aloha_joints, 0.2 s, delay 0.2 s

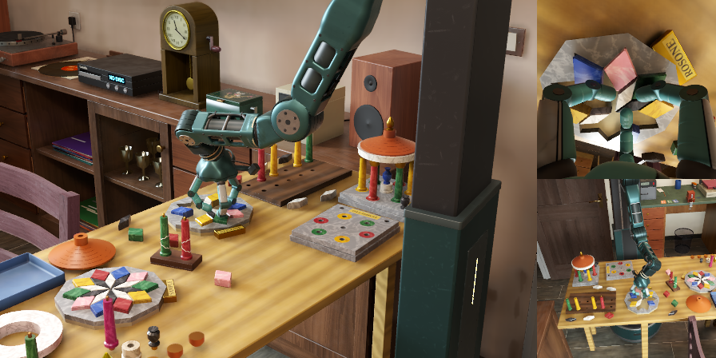R joints -6 18 66 -39 -96 -74, 464 -31 864, 0 0 -100, 18 98 0, 30, tips 0 -24 137, 20 11 136, -19 11 136. Torso joints 834. Base. Camera -544 1320 1615, 50 -78 -37, -84 -54 0
[-0.099, 0.323, 1.147, -0.672, -1.669, -1.292, 0.20, 0.000, -0.024, 0.137, 0.020, 0.011, 0.136, -0.019, 0.011, 0.136, 0.834, 0.000, 0.000, 0.000]

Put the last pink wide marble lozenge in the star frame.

[-0.130, 0.216, 1.383, -0.689, -1.746, -1.400, 0.32, 0.000, -0.032, 0.137, 0.028, 0.016, 0.136, -0.027, 0.016, 0.136, 0.834, 0.000, 0.000, 0.000]
